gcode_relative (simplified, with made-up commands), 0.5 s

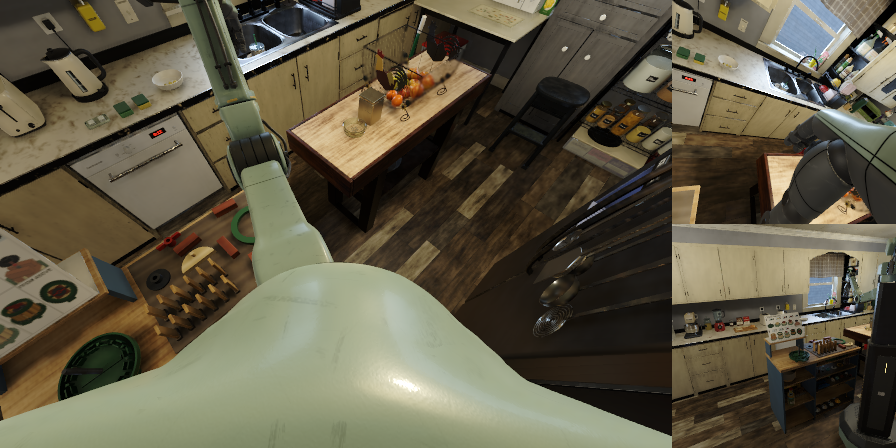R 780 304 1411, 0 0 -100, 98 17 0, 115, tips 19 -13 148, 27 125 149, 5 126 150, -16 126 145. Base. Camera 97 2 1767, 50 1 -87, 3 -100 0

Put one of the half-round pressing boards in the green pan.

M100 (base) 21.4 2.8 15.3
